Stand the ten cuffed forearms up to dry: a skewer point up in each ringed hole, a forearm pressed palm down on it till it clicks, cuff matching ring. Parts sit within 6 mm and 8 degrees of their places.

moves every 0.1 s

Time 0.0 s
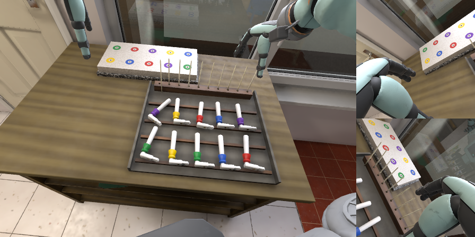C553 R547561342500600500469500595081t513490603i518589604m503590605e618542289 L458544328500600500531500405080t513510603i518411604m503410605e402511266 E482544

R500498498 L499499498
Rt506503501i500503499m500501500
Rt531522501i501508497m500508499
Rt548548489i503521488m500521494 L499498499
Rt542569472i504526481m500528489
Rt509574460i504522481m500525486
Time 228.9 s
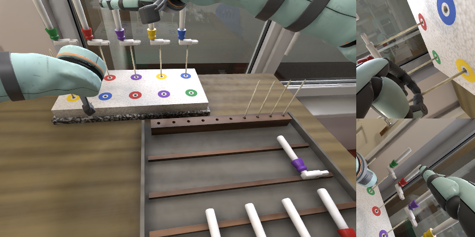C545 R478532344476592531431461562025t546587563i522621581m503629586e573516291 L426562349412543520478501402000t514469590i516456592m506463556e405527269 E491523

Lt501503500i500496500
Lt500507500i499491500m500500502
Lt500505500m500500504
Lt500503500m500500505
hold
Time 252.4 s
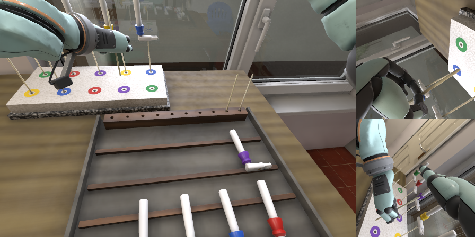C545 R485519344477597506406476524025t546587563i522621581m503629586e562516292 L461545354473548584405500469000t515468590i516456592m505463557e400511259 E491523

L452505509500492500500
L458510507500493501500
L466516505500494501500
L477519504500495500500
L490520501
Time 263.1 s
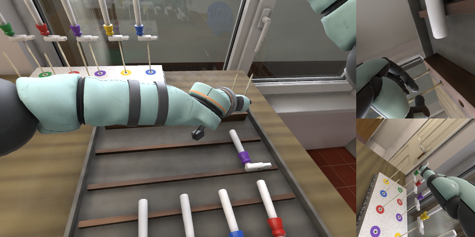C545 R485519344477597506406476524025t546587563i522621581m503629586e562516292 L540573344504548587400500505002t514472591i515450592m505463562e448534281 E491523

L499498499i500505500
Lt500498500i500505500
Lt500497500i500505500
Lt500497500i501504499
Lt500496500
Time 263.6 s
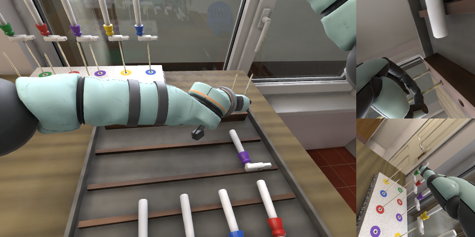C545 R485519344477597506406476524025t546587563i522621581m503629586e562516292 L540573344504548587400500505000t515468591i516456592m505463562e448534281 E491523

Lt500500499
Lt500498498i500504498m500500498
Lm500500497
Lt501497498
Lt500498499i500502499m500500497
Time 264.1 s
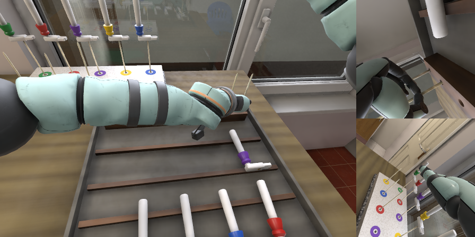C545 R485519344477597506406476524025t546587563i522621581m503629586e562516292 L540573344504548587400500505000t515468590i516456592m505463559e448534281 E491523

hold
Lm500500498
L499496497
L499490496
L500484496
L500481497e502484497
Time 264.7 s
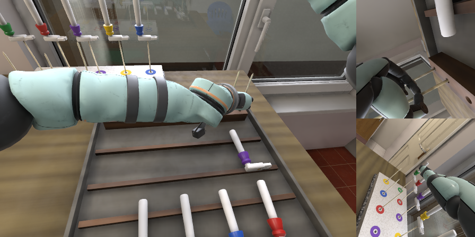C545 R485519344477597506406476524025t546587563i522621581m503629586e562516292 L540570343504548587400500505000t515468590i516456592m505463557e448531280 E491523

L499478498
L499475498
L492471500500498500500
L480466503500495500500
L467468506500493500500
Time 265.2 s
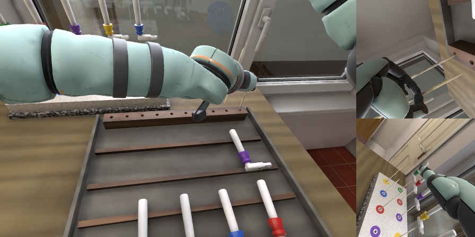C545 R485519344477597506406476524025t546587563i522621581m503629586e562516292 L536555343501548588400500501000t514468590i516456592m505463557e446519277 E491523

L458476509500492500500
L453484511500492500500e471488494
L451488511500492500500
L451490511500492500500
L451493510500491500500
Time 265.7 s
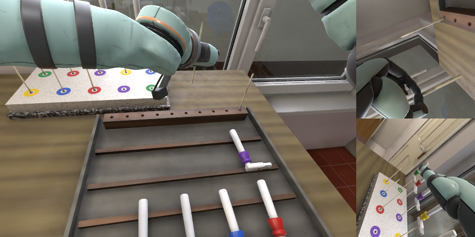C545 R485519344477597506406476524025t546587563i522621581m503629586e562516292 L510547350488548587401500486000t514468590i516456592m505463557e429512273 E491523

L450495510500491500500
L450496511500492500500
R507498498500501500500 L451497512500492501500
R520499497500503500500e518500498 L452499511500492501500e480501491
R530499496500504500500 L452502511500492500500e479504492
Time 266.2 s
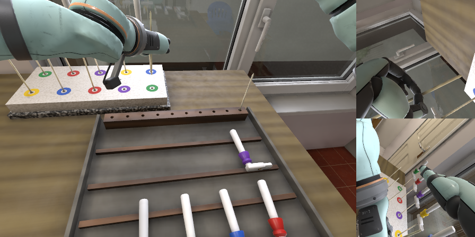C545 R489519344477597507406476526025t546587563i522621581m503629586e567516292 L482546356475548584404500471000t514468590i516456592m505463557e414512268 E491523

R536498495500505500500 L453504510501492500500e479508493
R534499496500505500500 L457510510500492500500e484510496
R527498497499504500500 L465517508500492500500
R518499497499503500500 L477521505500494500500
R508499498 L489521502500497500500
